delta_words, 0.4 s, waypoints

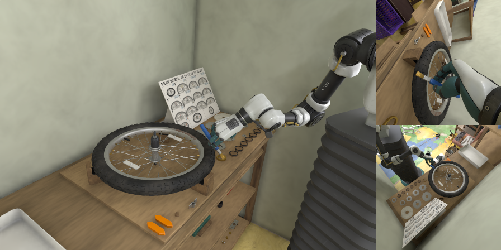R 129 525 887, -38 82 43, -75 0 -66, 8, tips 15 35 124, 23 58 125, 6 59 125, -10 43 56, -22 42 51. Base. Camera 1477, 2 45 89, 100 -4 0

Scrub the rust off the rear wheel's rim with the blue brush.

R left 1 down 1 near 1 ccw 1 close 8t505526489i498485494m500489495r500500500l501499501 B545498439
